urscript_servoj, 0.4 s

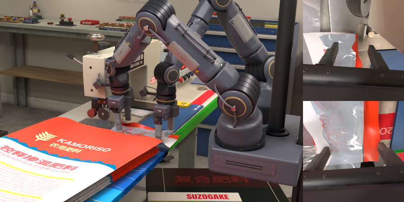R joints -54 54 -10 104 -9 38 54, 336 94 13, 0 0 -100, 0 -100 0, 103. L joints 0 45 14 93 -25 47 27, 499 86 37, 0 -21 -98, -2 -98 21, 63. Torso joints 429. Base. Camera -225 1556 586, 37 -89 -28, -92 -39 2
servoj([-0.9406, 0.9403, -0.1803, 1.8083, -0.1538, 0.6604, 0.9470]) # right
rq_move(16) # right
servoj([-0.0017, 0.7890, 0.2482, 1.6317, -0.4342, 0.8145, 0.4783]) # left
rq_move(109) # left
set_torso([0.429])
set_base([0.000, 0.000, 0.0000])

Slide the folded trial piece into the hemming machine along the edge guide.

servoj([-0.9418, 0.9491, -0.1787, 1.8024, -0.1517, 0.6596, 0.9496]) # right
rq_move(15) # right
servoj([0.0037, 0.7920, 0.2506, 1.6325, -0.4315, 0.8104, 0.4734]) # left
rq_move(108) # left
